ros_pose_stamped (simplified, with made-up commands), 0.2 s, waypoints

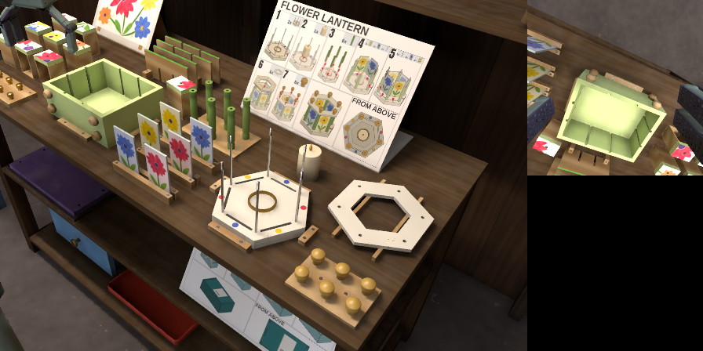R 640 117 255, 0 0 -100, 0 100 0, 120. Camera -140 -526 701, 75 17 -64, 25 -97 4
pose: {position: {x: 0.6403, y: 0.1172, z: 0.2546}, orientation: {x: 0.000, y: -1.000, z: 0.001, w: 0.000}}
gripper: {position: 0.1200}

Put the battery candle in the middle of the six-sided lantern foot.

pose: {position: {x: 0.6240, y: 0.0747, z: 0.2545}, orientation: {x: 0.000, y: -1.000, z: 0.000, w: 0.000}}
